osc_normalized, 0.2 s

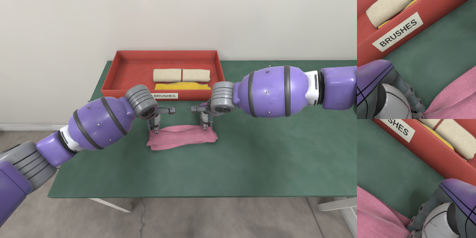R 488 -104 23, -26 -1 -97, 96 7 -26, 0, tips 15 38 124, 21 51 126, 3 52 127, -13 47 122. L 474 88 23, -26 -2 -97, -96 -7 26, 0, tips 16 -36 125, 21 -49 125, 3 -47 125, -13 -47 122. Base. Head 0 54. Camera 140 0 550, 59 0 -81, 0 -100 0

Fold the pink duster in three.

[-0.008, 0.005, -0.007, -0.013, -0.083, 0.000, 1.00, -0.015, -0.064, 0.040, 0.005, 0.056, 0.031, -0.003, 0.041, 0.013, -0.001, 0.028, 0.006, 0.000, 0.001, -0.009, 0.014, -0.084, 0.000, 0.99, -0.013, 0.064, 0.049, 0.006, -0.053, 0.030, -0.006, -0.047, 0.016, 0.000, -0.028, 0.000, 0.000, 0.000, 0.000, 0.000, 0.000]
